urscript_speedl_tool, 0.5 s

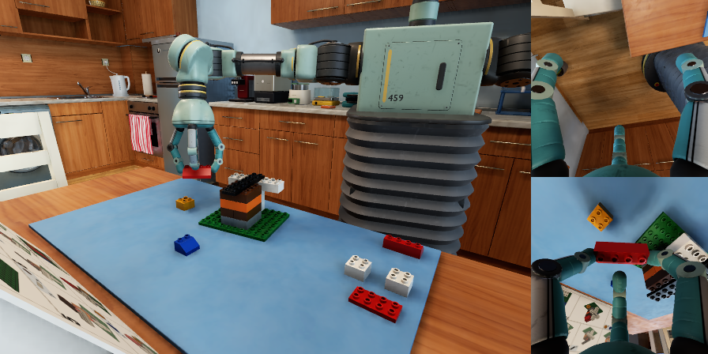R -156 183 632, 1 98 -18, 92 -8 -38, 42, tips 0 -39 147, 34 25 147, -5 3 136. L 526 40 289, 0 100 0, -94 0 34, 142, tips 0 82 147, 71 -41 147, -71 -41 147. Base. Camera 1050, 0 31 95, 100 0 0

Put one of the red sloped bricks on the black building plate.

speedl(in_tool([-0.026, 0.124, -0.019, -0.17, 0.06, -0.67]), a=5) # right
rq_move(207) # right
set_thumb([0.000, 0.000, 0.000]) # right
set_index([0.000, 0.000, 0.000]) # right
set_middle([0.000, 0.000, 0.000]) # right
speedl(in_tool([0.000, 0.000, 0.000, 0.00, 0.00, 0.00]), a=5) # left
rq_move(0) # left
set_thumb([0.000, 0.000, 0.000]) # left
set_index([0.000, 0.000, 0.000]) # left
set_middle([0.000, 0.000, 0.000]) # left
set_base([0.000, 0.000, 0.000])
